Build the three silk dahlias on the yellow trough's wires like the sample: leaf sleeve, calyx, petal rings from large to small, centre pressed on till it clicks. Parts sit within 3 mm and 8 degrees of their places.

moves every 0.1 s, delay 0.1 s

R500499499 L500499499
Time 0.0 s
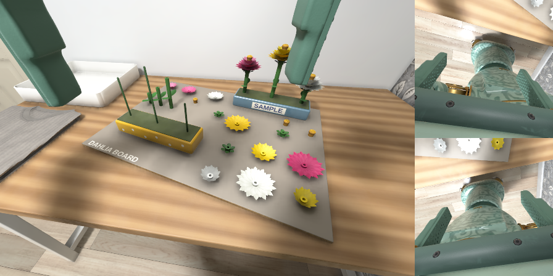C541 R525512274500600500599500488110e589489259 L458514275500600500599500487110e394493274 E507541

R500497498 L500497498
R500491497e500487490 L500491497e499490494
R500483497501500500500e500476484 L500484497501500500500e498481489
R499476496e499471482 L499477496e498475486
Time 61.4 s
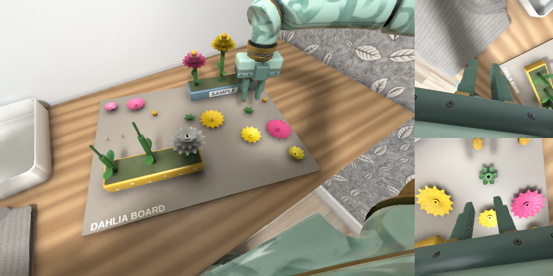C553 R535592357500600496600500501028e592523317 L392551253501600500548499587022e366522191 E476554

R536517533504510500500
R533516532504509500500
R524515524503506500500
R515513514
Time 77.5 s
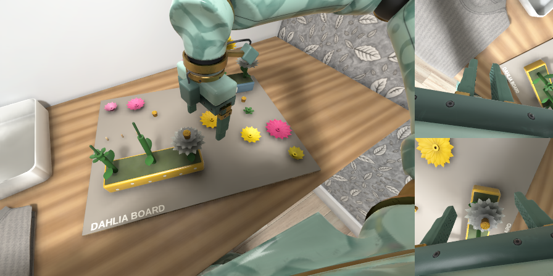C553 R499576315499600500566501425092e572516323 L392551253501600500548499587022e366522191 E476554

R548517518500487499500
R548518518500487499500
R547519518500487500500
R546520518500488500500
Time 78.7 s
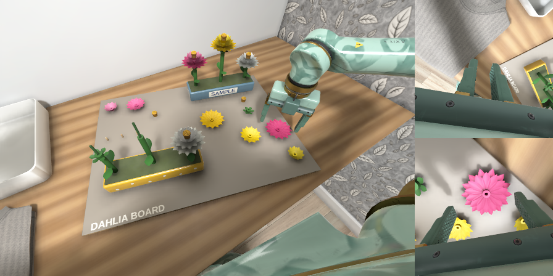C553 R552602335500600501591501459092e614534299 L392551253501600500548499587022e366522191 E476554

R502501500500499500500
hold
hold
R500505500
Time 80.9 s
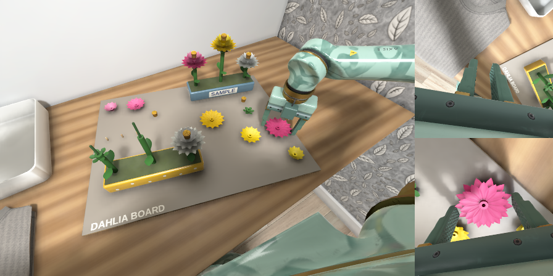C553 R550603335500600501592501460083e612533301 L392551253501600500548499587022e366522191 E476554

R459471485
R456470485
R456470484
R456470485
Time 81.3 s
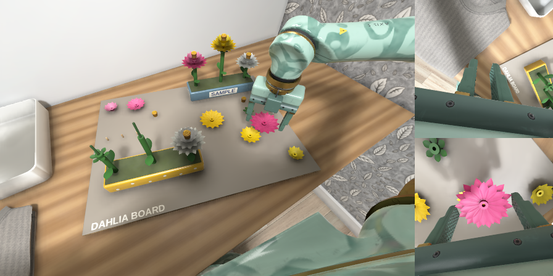C553 R532590328500600501592500460083e600525312 L392552253500600500548499587022e366522191 E476554

R456470485
R456470485
R455471485e458477515
R455471485
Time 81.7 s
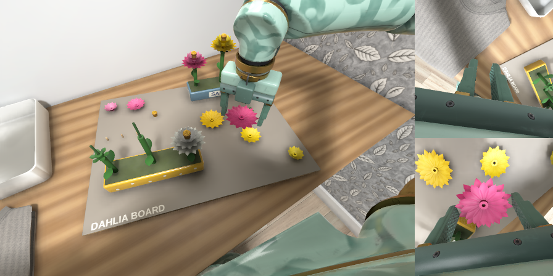C553 R512578321500600501592500460083e583516320 L392552253500600500548499587022e366522191 E476554

R455471485
R455472485
R454473485
R453475485
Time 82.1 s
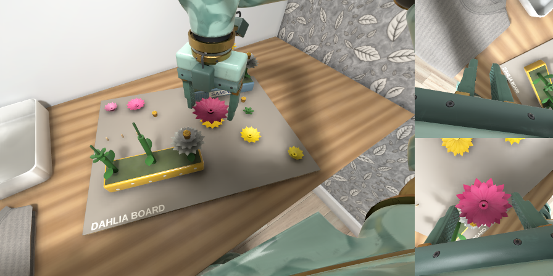C553 R492565315500600500592500460083e562508323 L392552253500600500548500587022e366522191 E476554

R453478484
R452480483
R450483483
R450488482
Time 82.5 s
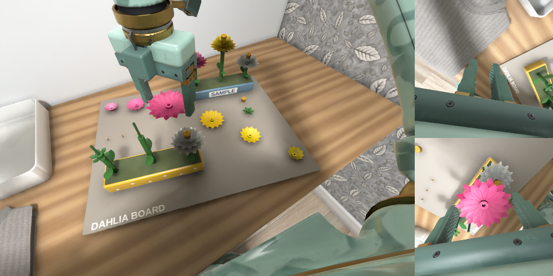C553 R471556308500600500592500460083e540502319 L392552253500600500548499587022e366522191 E476554

R450496481
R450504481
R453516482
R458525483
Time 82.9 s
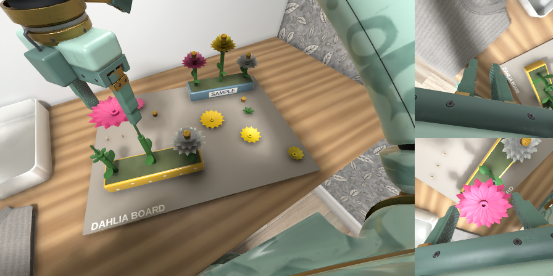C553 R449556299500600500592500460083e519503312 L392552253500600500548499587022e366522191 E476554

R471528488
R483526493
R494516498
R499506500
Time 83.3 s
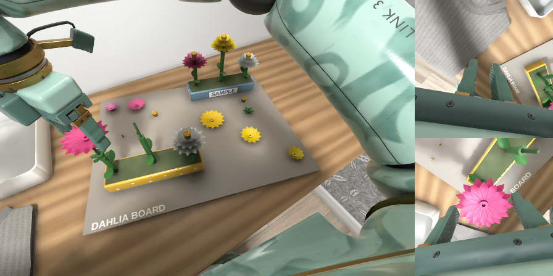C553 R438567294500600500592500460083e509510310 L392552253501600500548499587022e366522191 E476554

hold
hold
hold
hold
R500501500
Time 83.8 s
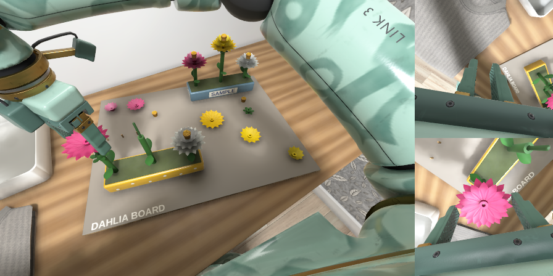C553 R438567294499600500592500460083e510510310 L392552253501600500548499587022e366522191 E476554

R500503500501500500500
R500506500
R501509499
R501517499
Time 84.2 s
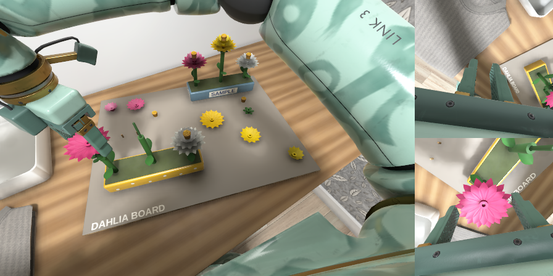C553 R438571294499600501592501460083e509511310 L392552253501600500548499587022e366522191 E476554

R501523500
R500517500
R500508500
hold
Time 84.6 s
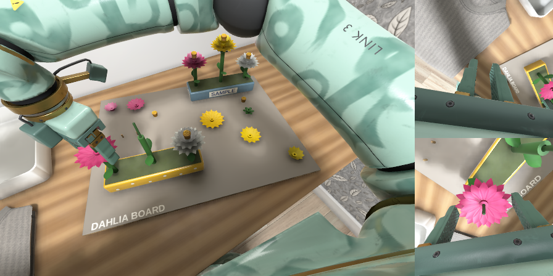C553 R438577294499600501592501460083e509515311 L392552253501600500548499587022e366522191 E476554

hold
hold
R501500499500500500509
hold
R500500500
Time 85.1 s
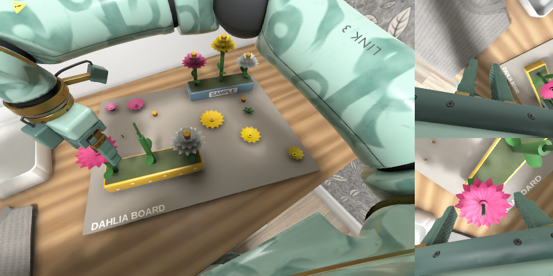C553 R438577294499600501592501460092e509515311 L392552253501600500548499587022e366522191 E476554

hold
R501498500
R502491500
R505483501 L501500502500500500540
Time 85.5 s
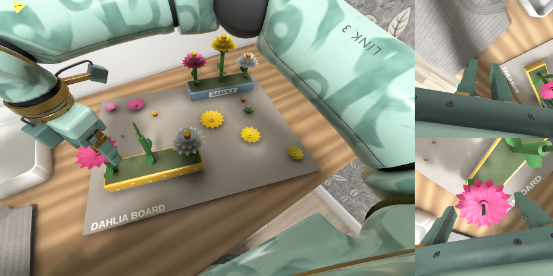C553 R438575295499600501592501460092e509514311 L392552253501600500548499587022e366522191 E476554

R519481505500499500500 L505502512500501501540
R534484510 L509506524501502502540
R546487514500498500500 L513512536502504502511
R551489514 L515516542502505503500
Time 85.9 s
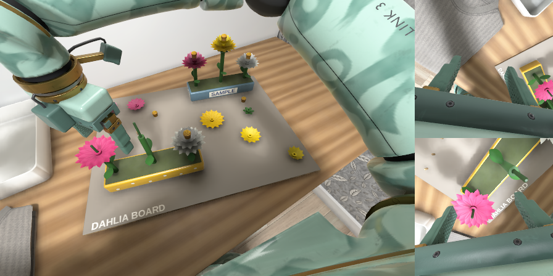C553 R451569298499600501592501462092e522509317 L395555263498600501551500586071e366520200 E476554

R554491514499498499500 L516519545502506504500
R555493513499497499500 L517520546503507504500
R555493512500497499500 L517520546504508504500
R555493511500497499500 L516520546505509505500
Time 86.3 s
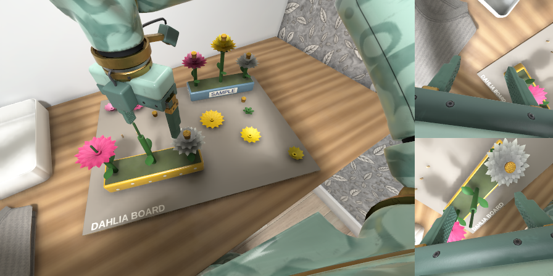C553 R477565305499600501594501466092e545506322 L403564285492600505561501579071e368519220 E476554

R556493511500497499500 L515521546505509505500
R556492512500497499500 L515521546505509505500
R555490512500497499500 L515521546506510505500
R554489511499497499500 L516521546506510505500
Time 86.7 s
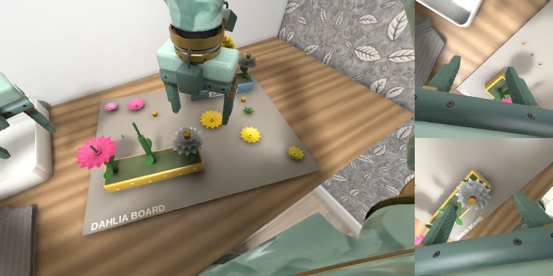C553 R498562310499600501595501470092e570506320 L409573303487598513570500571071e374521237 E476554

R554488511499498499500 L516521546506510505500
R555488512500498499500 L516521546506510504500
R554487513500497499500 L517520546506510504500
R553486514500497499500 L518519546505509503500
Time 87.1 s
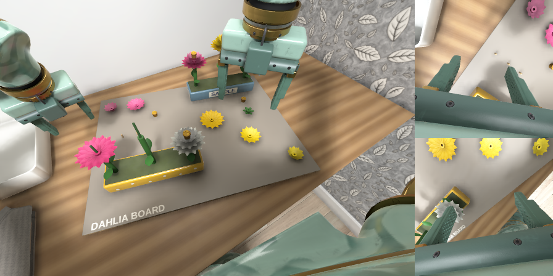C553 R521557315499600501596501474092e594509311 L416582323483596522580500561071e383526252 E476554

R553486514500498499500 L518518546503509502500
R552487513500498499500 L517519546502509501500
R544491511 L517519546502508500500
R532496509 L517520545501508500500
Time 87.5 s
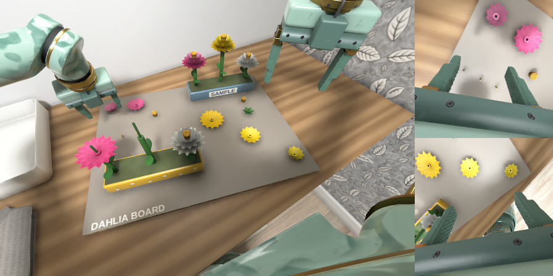C553 R542552321499600501597501476092e610516300 L424590343485595526586500550071e397532266 E476554

R518499505 L517520545501507501500
L516520544501506501500
L513518536502505500500
L509515525502503500500
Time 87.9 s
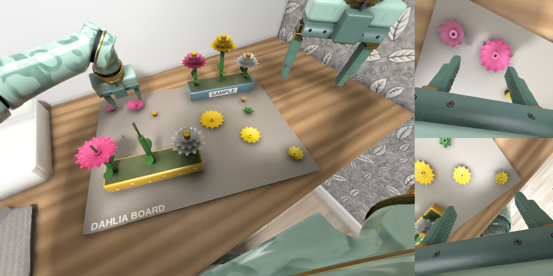C553 R547551322500600501597500476092e612518297 L431600362488595528591500542071e418540276 E476554

L504508513
hold
hold
hold
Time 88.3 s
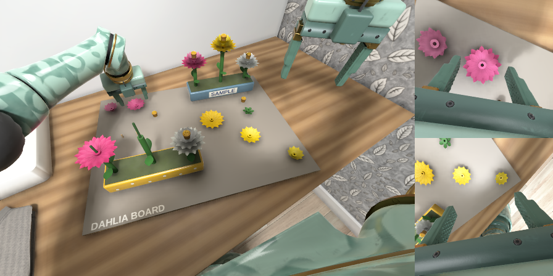C553 R547551322500600501597500476092e612518298 L432601364487595529591500541071e424542278 E476554

hold
L500504500
L500509499500500500497
L500510499
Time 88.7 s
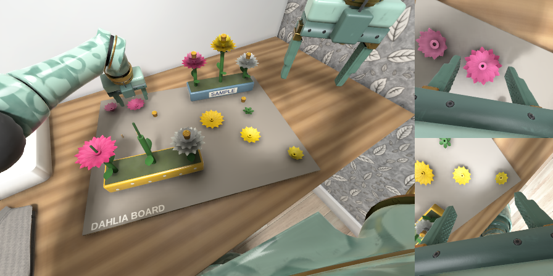C553 R547551322500600501597500476092e612518298 L432603364487595529591500541068e425543278 E476554

L500507500
L500505500
hold
L500501499
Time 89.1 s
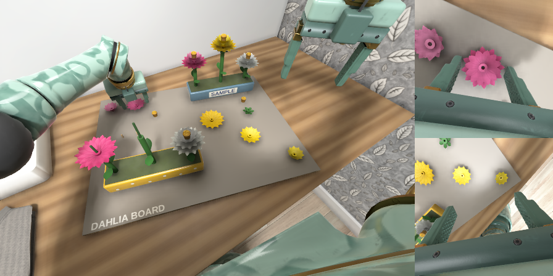C553 R547551322500600501597500476092e612518298 L432606364487595529591500541068e426545278 E476554

L500500499500500500497
hold
L500499500500500500497
hold
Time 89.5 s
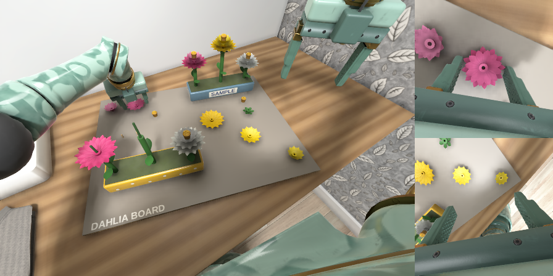C553 R547551322500600501597500476092e612518298 L432606364487595529591500541063e426545278 E476554

L500499499500500500497
hold
L500497499
L501488497
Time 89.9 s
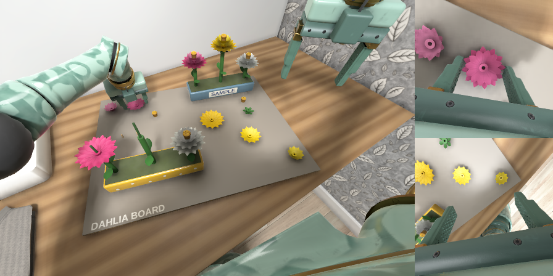C553 R547551322500600501597500476092e612518298 L432606364487595529591500541063e425545278 E476554

L502478491
L503470478e462482490
L505466465500499500500
L505464458500498500500
